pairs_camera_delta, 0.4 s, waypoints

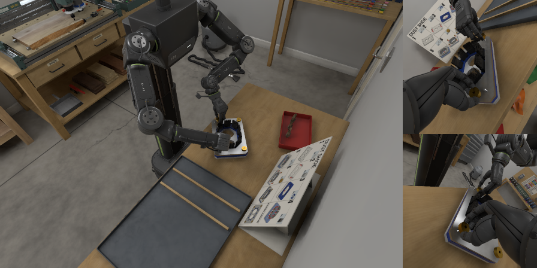R 87 66 1178, 5 63 77, 9 -78 62, 15, tips 13 24 104, 21 53 106, 6 49 105, -8 36 47, -19 35 43. L 95 -86 1309, 6 63 77, -57 -62 54, 15, tips 14 -25 104, 20 -55 106, 5 -51 105, -9 -36 47, -18 -35 43. Base. Camera 1873, -5 -63 -78

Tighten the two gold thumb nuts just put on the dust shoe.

R: position x=+0 y=+2 z=+2 rotation rx=-0.1 ry=+0.1 rz=+0.1 grip=-15 thumb thumb_x=+2 thumb_y=+19 thumb_z=-6 index index_x=-3 index_y=-12 index_z=-4 middle middle_x=+0 middle_y=-6 middle_z=-3 ring ring_x=+0 ring_y=+0 ring_z=+0 little little_x=+0 little_y=-1 little_z=+0 | L: position x=+1 y=+1 z=+0 rotation rx=+0.0 ry=+0.0 rz=+0.3 grip=-15 thumb thumb_x=+2 thumb_y=-19 thumb_z=-7 index index_x=-2 index_y=+14 index_z=-4 middle middle_x=+0 middle_y=+4 middle_z=-2 ring ring_x=+0 ring_y=+0 ring_z=+0 little little_x=+0 little_y=+0 little_z=+0 | base forward=+1 left=+0 turn_left=+0.0
